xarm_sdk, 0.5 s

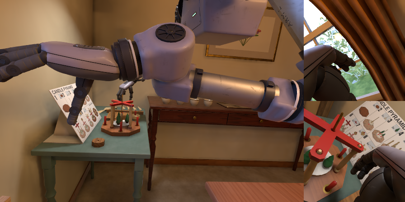R 342 -557 167, 0 0 -100, 77 64 0, 64, tips 15 7 125, 24 86 126, 5 86 125, -11 40 66, -27 38 59. L 388 333 342, 61 -1 -79, -77 -26 -58, 96, tips 15 12 123, 26 -105 124, 5 -106 125, -16 -106 122, -40 -102 103. Base. Camera 225 601 406, -6 -98 -20, -100 4 7
right.set_servo_cartesian([342.4, -557.1, 167.5, 179.9, 0.2, 129.5])
right.set_gripper_position(571)
right.move_thumb(14.6, 6.9, 124.6)
right.move_index(24.1, 86.3, 126.0)
right.move_middle(5.0, 86.4, 125.5)
right.move_ring(-11.3, 40.4, 65.8)
right.move_little(-27.1, 37.6, 59.1)
left.set_servo_cartesian([388.4, 333.1, 341.9, -143.6, -9.7, -78.4])
left.set_gripper_position(850)
left.move_thumb(15.0, 12.0, 123.1)
left.move_index(25.9, -105.4, 124.4)
left.move_middle(5.0, -106.2, 125.3)
left.move_ring(-16.1, -106.3, 121.7)
left.move_little(-39.7, -102.0, 103.2)
base.move(0.0, 0.0, 0.0)

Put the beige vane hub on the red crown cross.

right.set_servo_cartesian([287.3, -590.8, 121.6, 179.8, 0.1, 108.5])
right.set_gripper_position(573)
right.move_thumb(14.6, 6.4, 124.6)
right.move_index(24.0, 87.0, 126.0)
right.move_middle(5.0, 87.3, 125.5)
right.move_ring(-11.4, 40.4, 65.9)
right.move_little(-27.5, 38.4, 58.5)
left.set_servo_cartesian([388.3, 333.4, 341.9, -143.6, -9.7, -78.3])
